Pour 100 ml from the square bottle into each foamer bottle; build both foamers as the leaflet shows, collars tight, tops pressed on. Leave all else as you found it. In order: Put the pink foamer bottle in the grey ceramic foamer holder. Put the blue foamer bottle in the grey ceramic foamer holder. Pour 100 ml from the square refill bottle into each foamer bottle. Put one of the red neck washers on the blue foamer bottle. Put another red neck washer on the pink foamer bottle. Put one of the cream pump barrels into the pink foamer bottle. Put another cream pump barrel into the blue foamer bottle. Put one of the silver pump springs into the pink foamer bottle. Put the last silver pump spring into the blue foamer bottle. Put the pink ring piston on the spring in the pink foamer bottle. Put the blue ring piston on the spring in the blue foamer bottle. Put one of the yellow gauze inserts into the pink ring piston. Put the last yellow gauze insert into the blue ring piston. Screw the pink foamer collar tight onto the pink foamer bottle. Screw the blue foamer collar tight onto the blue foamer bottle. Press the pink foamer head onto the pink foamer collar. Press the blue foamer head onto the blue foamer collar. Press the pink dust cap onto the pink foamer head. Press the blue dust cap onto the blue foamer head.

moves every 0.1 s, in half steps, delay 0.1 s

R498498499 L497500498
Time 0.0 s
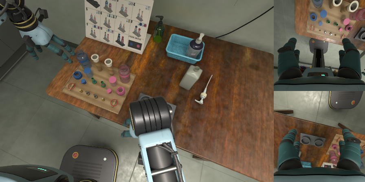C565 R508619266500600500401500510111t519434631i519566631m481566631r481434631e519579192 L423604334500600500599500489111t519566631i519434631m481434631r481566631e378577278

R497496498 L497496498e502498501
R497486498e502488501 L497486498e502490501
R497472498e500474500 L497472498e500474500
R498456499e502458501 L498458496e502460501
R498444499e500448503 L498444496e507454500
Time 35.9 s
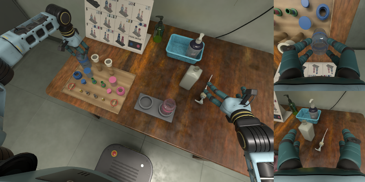C565 R590622307512547587599500486111t519434631i519566631m481566631r481434631e589614184 L424646372500600500407500536028t519522631i519478631m481478631r481523631e394582302

Lt500497500i500502500m500502500r500498500
Lt500496498i500507497m500508497r500493497
Lt500490495i500516493m500517493r500485494
L499494498t500486494i500522491m500523490r500478491
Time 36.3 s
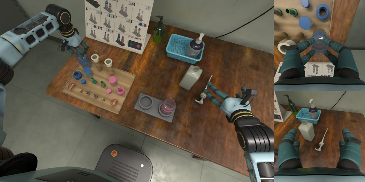C565 R590622307512547587599500486111t519434631i519566631m481566631r481434631e589614184 L424646372500600500407500536020t519518631i519481631m481482631r481518631e394582302

L499474498i500521491
L499448498
L499416498
L499392496e496458501
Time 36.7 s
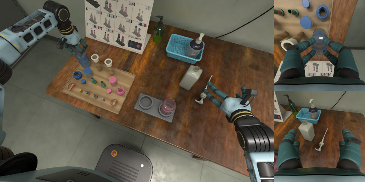C565 R589622307512547587599500486111t519434631i519566631m481566631r481434631e589614184 L424639372500600500407500536018t519517630i519482630m481483631r481517630e393580302

L503374495
L510368491
L530372481500498500500
L551386468500496500500
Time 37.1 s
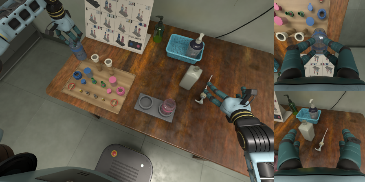C565 R589622307512547587599500486111t519434631i519566631m481566631r481434631e589614184 L426618371500600500406500535018t519517630i519482630m481483631r481517630e393572302

L577418451500488500500
L598450439498482501500e516482505
L610482429498478501500
L616504427498478499500
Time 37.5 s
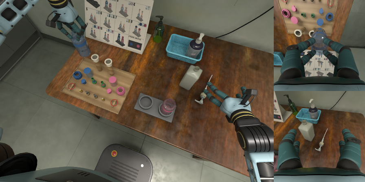C565 R590622307512547587599500486111t519434631i519566631m481566631r481434631e589614184 L443607361499600501403499525018t519517630i519482630m481483631r481517630e395569302

L618516427498480499500
L618522427498480499500
L617522425499480498500e545504518
L617522425499480498500
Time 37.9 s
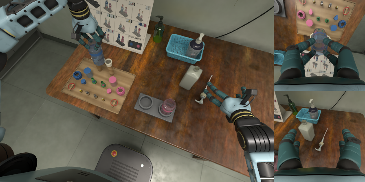C565 R590622307512547587599500486111t519434631i519566631m481566631r481434631e589614184 L460610350499600501401499515018t519517630i519482630m481483631r481517630e400570305

L617520425499480498500
L618520427499480498500
L616520427499480498500
L615522425499480498500e579506514
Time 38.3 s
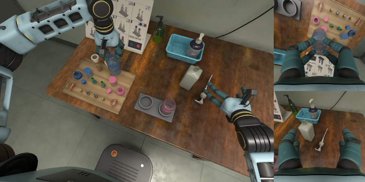C565 R590622307512547587599500486111t519434631i519566631m481566631r481434631e589614184 L480614338499600501400499503018t519517630i519482630m481483631r481517630e411571308

L615522425499480498500e589502511
L616522427499480498500e594500505
L612524428499480498500
L605530433499482498500
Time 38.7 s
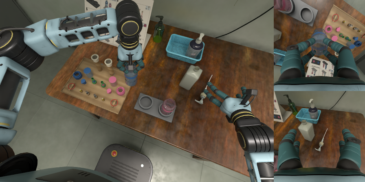C565 R590623307512547587599500486111t519434631i519566631m481566631r481434631e589615184 L500618327499600501400499491018t519517630i519482630m481483631r481517630e426571309

L582544446499486498500
L557558462499490498500
L529564479
L512558490
